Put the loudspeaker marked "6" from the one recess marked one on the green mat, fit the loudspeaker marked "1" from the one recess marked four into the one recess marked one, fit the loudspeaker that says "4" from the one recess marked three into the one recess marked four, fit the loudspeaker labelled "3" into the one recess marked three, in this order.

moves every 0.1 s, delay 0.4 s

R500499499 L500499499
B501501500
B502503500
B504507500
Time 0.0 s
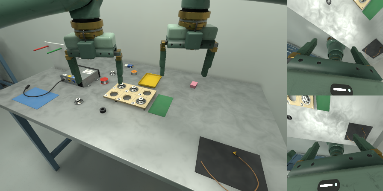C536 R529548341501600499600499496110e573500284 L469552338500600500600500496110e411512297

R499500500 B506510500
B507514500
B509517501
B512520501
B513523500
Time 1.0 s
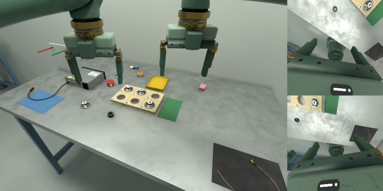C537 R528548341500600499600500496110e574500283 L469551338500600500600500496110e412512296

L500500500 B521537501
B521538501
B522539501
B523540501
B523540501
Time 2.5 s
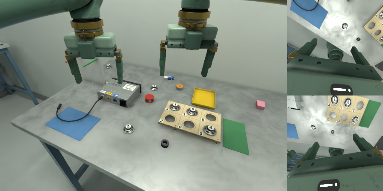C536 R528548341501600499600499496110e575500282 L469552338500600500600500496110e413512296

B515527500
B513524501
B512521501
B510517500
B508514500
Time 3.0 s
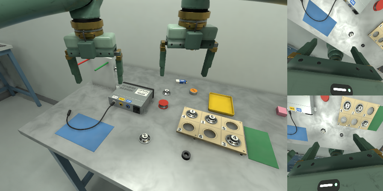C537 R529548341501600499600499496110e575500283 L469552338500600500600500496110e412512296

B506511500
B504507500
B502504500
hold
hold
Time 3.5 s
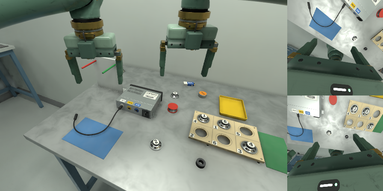C537 R528548341501600499600499496110e574500283 L469552338500600500600500496110e411512296

hold
R510505500501502500460
R521511501502503500460
R533518502503506499460
R541522503504508499473
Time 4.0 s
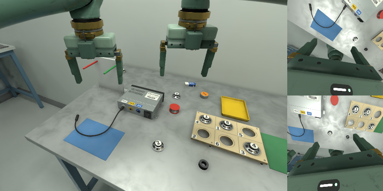C536 R528548341501600499600499496110e573500284 L469551338500600500600500496110e411512297

R545524503505510499500
R547525503506512498500
R548525504506513498500
R547525504506513498500
R547526503507512498500
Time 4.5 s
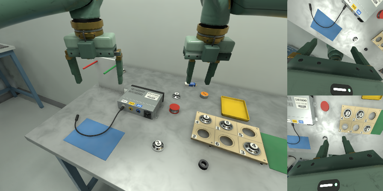C536 R544557342502600505599499486044e585503282 L469552338500600500600500496110e411512297

R547526503507512498500
R544529504506512498500
R539531505505511498500
R531533506504508499500
R522533506504506499500
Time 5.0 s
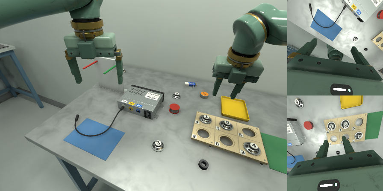C536 R569571344507598516593499464044e604511275 L469552338500600500600500496110e411512297

R512529505503504499500
R505523504
R502513502
hold
hold
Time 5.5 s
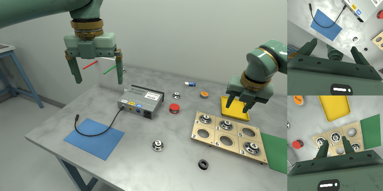C536 R586589347513597522586500449044e613520271 L469551338500600500600500496110e411512297

hold
hold
hold
R499499499
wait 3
R497508499
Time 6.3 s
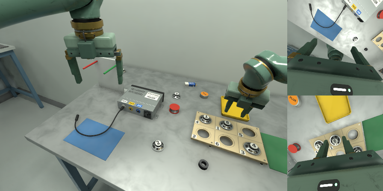C536 R587593348513597522586500449044e613524272 L469552338500600500600500496110e411512297

R495518498
R495523498
R496523498
R497519498
R499514498
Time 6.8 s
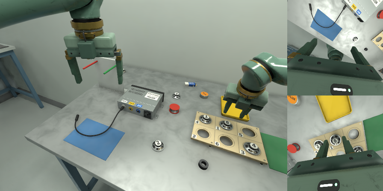C536 R586596347513597522586500449044e613524273 L469551338500600500600500496110e411512297

R500508499
hold
hold
hold
R500499500500501500468
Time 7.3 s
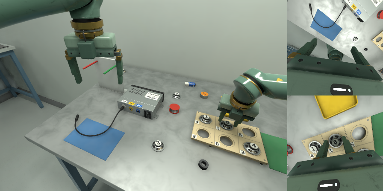C536 R585606347513597522586500449044e612530275 L469551338500600500600500496110e411512297

hold
hold
R500499499
hold
hold
R501488499
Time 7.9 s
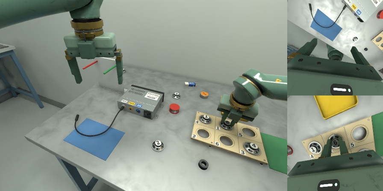C536 R585606347513597522585500448024e612530275 L469552338500600500600500496110e411512297

R504477496
R516476487
R529482477
R539490470
R543497467
R544500467
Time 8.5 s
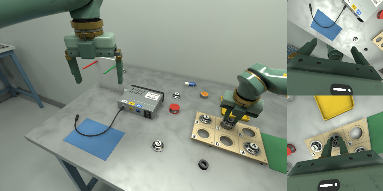C537 R586600346513597522585500448024e613528273 L469552338500600500600500496110e411512297

R543501467
R541504469
R536510472
R524519481
R511526491500500499500
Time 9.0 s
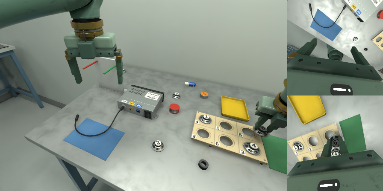C536 R607597330513597523585501448024e627527254 L469552338500600500600500496110e411512297

R504525498
R501519499
R500512499
R499507499
hold
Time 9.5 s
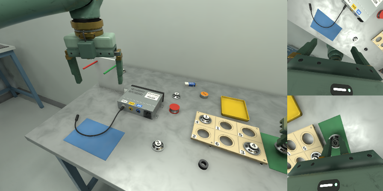C536 R621606319513597522585500448024e634533240 L469551338500600500600500496110e411512297

hold
R500501500500500500520
hold
hold
R499499499
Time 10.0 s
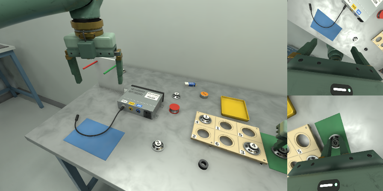C536 R621611320514596522585500448024e634535241 L469551338500600500600500496110e411512297

hold
hold
hold
R500488500
R499476500
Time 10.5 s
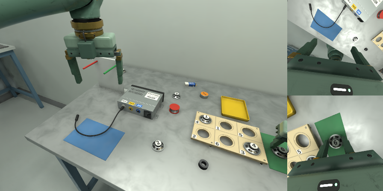C536 R621611319514597522585500448044e634535241 L469551338500600500600500496110e411512297

R491469505
R481468511
R469479519
R460492526
R456499529
R454499529
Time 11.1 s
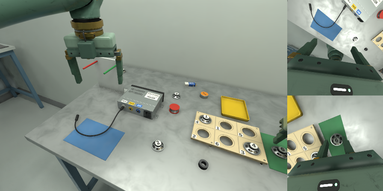C536 R619603320514596523585500448044e634533241 L469551338500600500600500496110e411512297

R454499528
R454499528
R455500528
R456499527500499501500
R461499525
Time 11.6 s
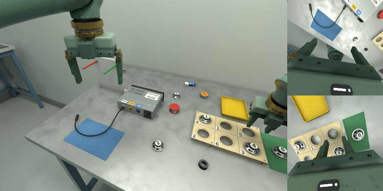C536 R599598334514597522585499448044e625528259 L469552338500600500600500496110e411512297

R466499521
R472499517
R479500513
R488500508
R496499502
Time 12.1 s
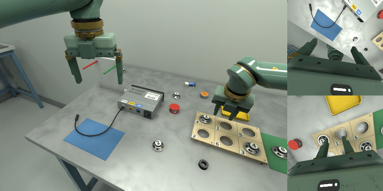C536 R576598349514597522586500448044e608527278 L469552338500600500600500496110e411512297

hold
hold
hold
hold
R501506501
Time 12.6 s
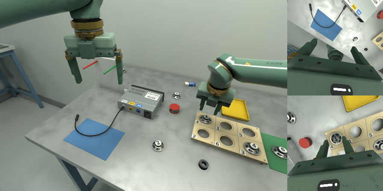C536 R566598355513597522586500448044e599528284 L469552338500600500600500496110e411512297

R502513501
R502516501
R501515500
R500512499
R500509499
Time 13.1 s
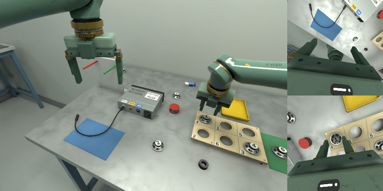C536 R566599355513597522586500449044e599528285 L469551338500600500600500496110e411512297

R500505500
hold
hold
hold
R500499499500501500469
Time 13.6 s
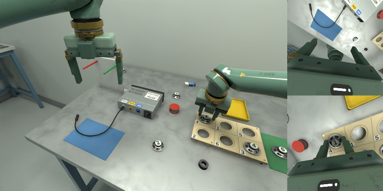C536 R567606355513597522586500449044e599532285 L469551338500600500600500496110e411512297

hold
R500499500500500500500
hold
hold
hold
R500490499
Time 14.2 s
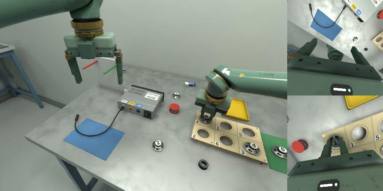C536 R567606355513597522585500448024e599533285 L469551338500600500600500496110e411512297

R503481498
R513477493498500501500
R523479488496500502500
R530488485495500503500
R532498484495500503500
R528506487496500502500
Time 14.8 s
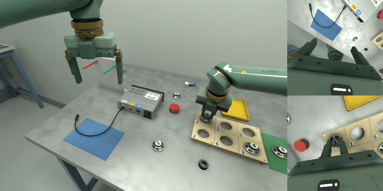C537 R567603355513597522585500448024e600531285 L469552338500600500600500496110e411512297

R521511490497500501500
R511514494
R504513498
R501508499
hold
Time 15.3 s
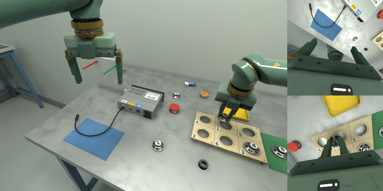C536 R582598348509599515586500448024e610528277 L469551338500600500600500496110e411512297

hold
hold
R499502500500500501500
R499505500
R500505500
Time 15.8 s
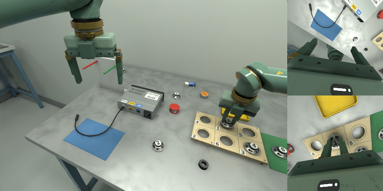C536 R585604347509599513586500448024e611531276 L469551338500600500600500496110e411512297

R500502500
R500501500
R500500501
R501500502501500499500
R501500502502500498500
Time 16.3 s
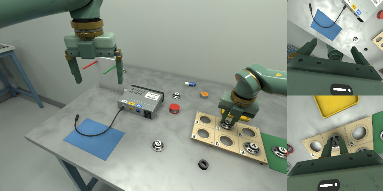C536 R585606347508599513586500448024e611532276 L469552338500600500600500496110e411512297

R501500501504500498500
R501501501505500498500
R500501500506500497500
R500501500505500497500
R500501500503500498500
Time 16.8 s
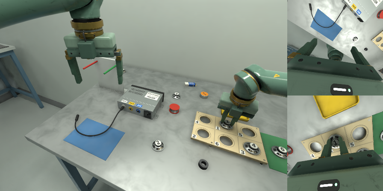C536 R585606348509598515586500448024e611532277 L469551338500600500600500496110e411512297

hold
hold
R500500501501500501520
hold
hold
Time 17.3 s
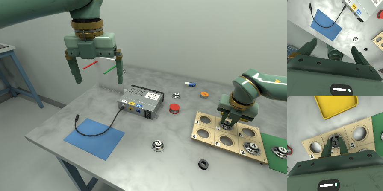C536 R585606347514597522586499448024e613532275 L469551338500600500600500496110e411512297

hold
hold
hold
R500490498
R501481496
R505477485
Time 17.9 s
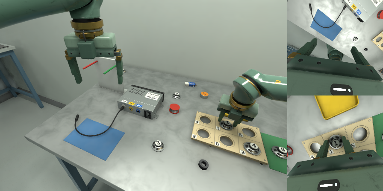C536 R585607347513597522586500448044e613532275 L469551338500600500600500496110e411512297

R509481473
R512488464
R513496460
R513500462
R512500466
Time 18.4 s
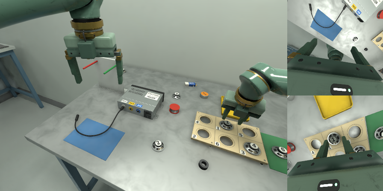C537 R586599343513596523586501448044e615529272 L469552338500600500600500496110e411512297

R509500472
R507500478
R504500487
hold
hold
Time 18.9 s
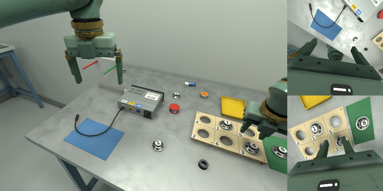C536 R592597324513596523586501448044e627528256 L469552338500600500600500496110e411512297

hold
R501506500
R502513500
R501516500
R500515500
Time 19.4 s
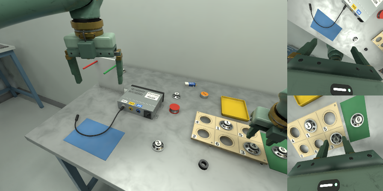C536 R594597320513597522586501448044e629529250 L469552338500600500600500496110e411512297

R500512500
R500510499
R500505499
hold
hold
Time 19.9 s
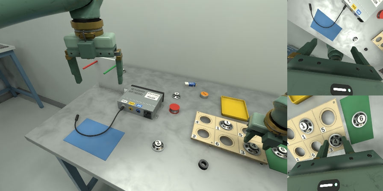C536 R594604320513597522586500448044e629531252 L469551338500600500600500496110e411512297

R500500500500500500469
hold
hold
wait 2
R500499499
hold
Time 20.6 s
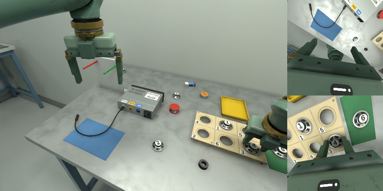C536 R595607320513597522586500448044e629532252 L469551338500600500600500496110e411512297

hold
hold
R499489500
R497479503
R489477512499500500500
R480481523498500500500
